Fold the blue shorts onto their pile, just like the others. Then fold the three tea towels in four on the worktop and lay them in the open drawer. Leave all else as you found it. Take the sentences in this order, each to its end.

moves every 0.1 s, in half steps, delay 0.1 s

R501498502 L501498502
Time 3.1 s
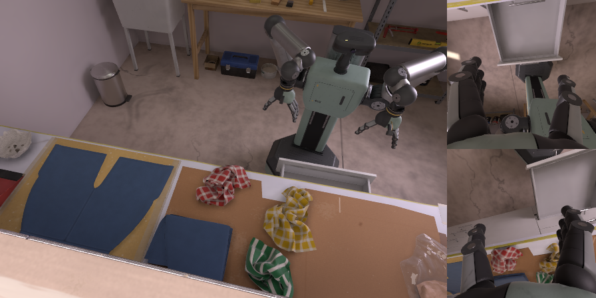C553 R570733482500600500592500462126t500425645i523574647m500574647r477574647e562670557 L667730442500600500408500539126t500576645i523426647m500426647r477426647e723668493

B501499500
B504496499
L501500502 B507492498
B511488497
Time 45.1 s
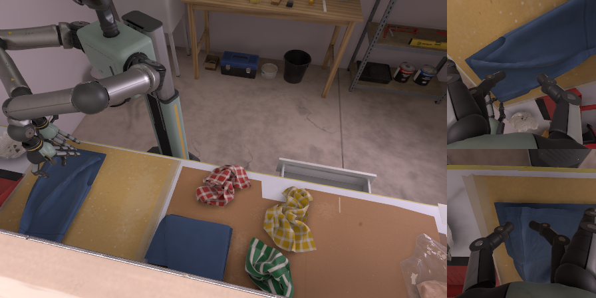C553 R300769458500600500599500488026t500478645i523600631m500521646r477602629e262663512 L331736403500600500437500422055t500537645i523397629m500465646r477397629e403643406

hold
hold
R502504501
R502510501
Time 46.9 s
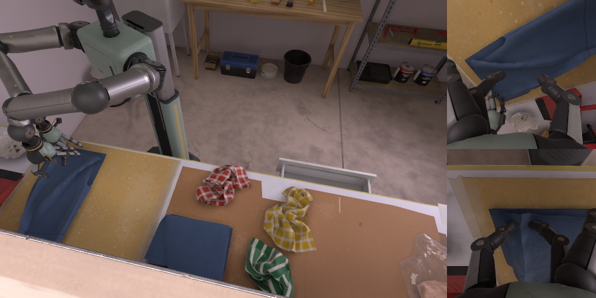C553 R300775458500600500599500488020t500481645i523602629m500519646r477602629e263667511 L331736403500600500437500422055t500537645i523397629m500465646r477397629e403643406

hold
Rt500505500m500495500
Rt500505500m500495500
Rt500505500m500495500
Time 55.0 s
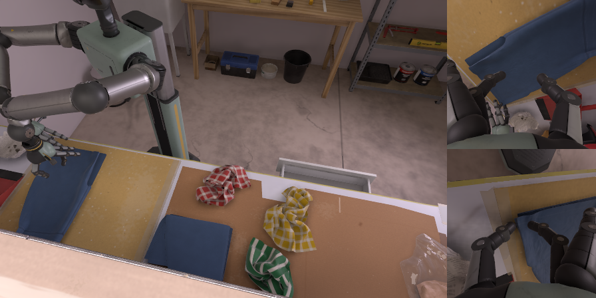C553 R286774464533594493592466480023t500479645i523601631m500520646r477602630e252673537 L331736403500600500437500422055t500537645i523397629m500465646r477397629e403642406

hold
hold
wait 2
R499486502500498500500t500498500m500502500
R496472501501496502500t500494500m500506500
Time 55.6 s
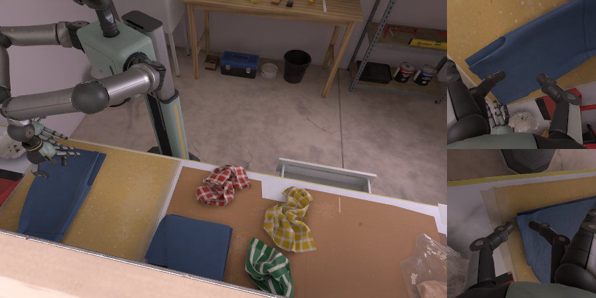C553 R286773464533594493592466480025t500478645i523603629m500520646r477603629e252672537 L331736403500600500437500422055t500537645i523397629m500465646r477397629e403643406

R496460499501496504500t500493500m500507500
R496454499502494506500t500494500e507466490
R498450494501486510500
R501448489501478512500
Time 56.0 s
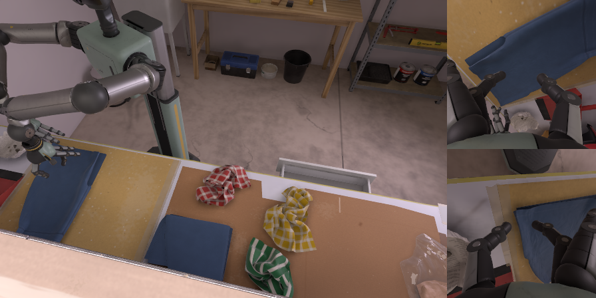C553 R284766464531595494593468483037t500472645i523603629m500527646r477603629e252667537 L331736403500600500437500422055t500537645i523397629m500465646r477397629e403643406

R504450484501474510500
R503454480499472511500
R502456479500472513500
R504460478500472513500
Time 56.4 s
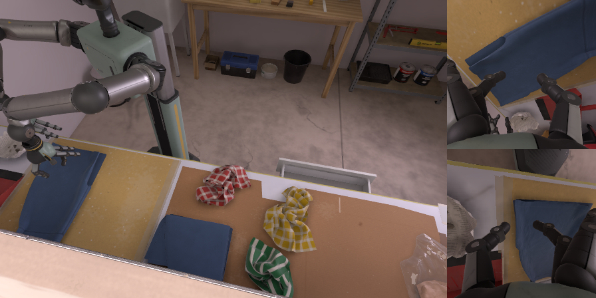C553 R284755460524597499597477501039t500471645i523603629m500528646r477603629e256659531 L331736403500600500437500422055t500537645i523397629m500465646r477397629e403643406

R504464478500472513500
R502468479499474511500
R502472479498474509500
R501476483498472507500e523472472
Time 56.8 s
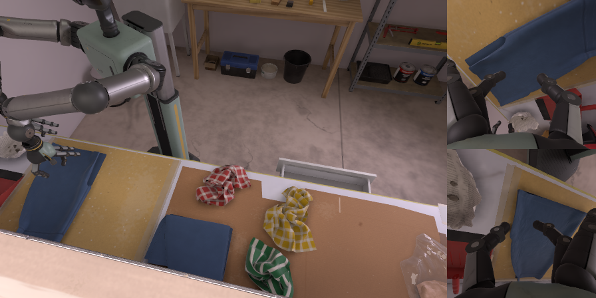C553 R284747455514599503596486524039t500471645i523603629m500528646r477603629e262650522 L331736403500600500437500422055t500537645i523397629m500465646r477397629e403643406

R501474483497470505500
R501474483495470506500
R501478483495470506500
R499478484497472505500
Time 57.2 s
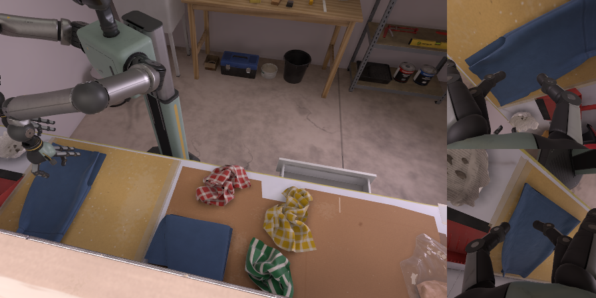C553 R284742451509600503589491545039t500471645i523603629m500528646r477603629e266645519 L331736403500600500437500422055t500537645i523397629m500465646r477397629e403642406

R499480482497472505500
R501482481495472506500
R501486483495472506500
R500488485497474505500
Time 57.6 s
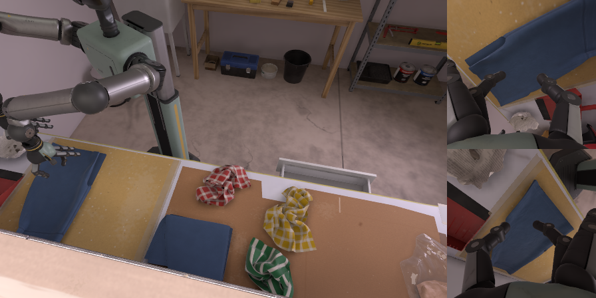C553 R284738447505600502579495562039t500471645i523603629m500528646r477603629e268642516 L331736403500600500437500422055t500537645i523397629m500465646r477397629e403643406

R499490488497478505500
R499494490497482505500
R500496494499486502500
R501496496499490502500
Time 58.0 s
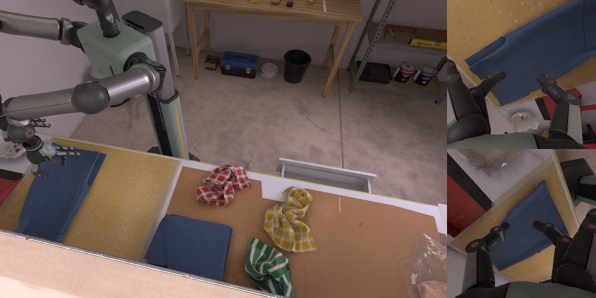C553 R283737444501600500567499574039t500471645i523603629m500528646r477603629e271640514 L331736403500600500437500422055t500537645i523397629m500465646r477397629e403643406

hold
R502498501500498500500
hold
hold
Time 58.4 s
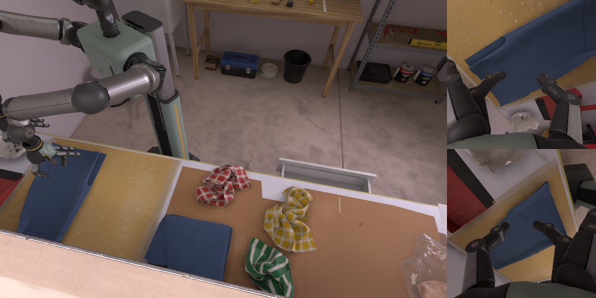C553 R283736443500600500563500578039t500471645i523603629m500528646r477603629e272640513 L331736403500600500437500422055t500537645i523397629m500465646r477397629e403643406

hold
B501494508
B503485522
B506474538
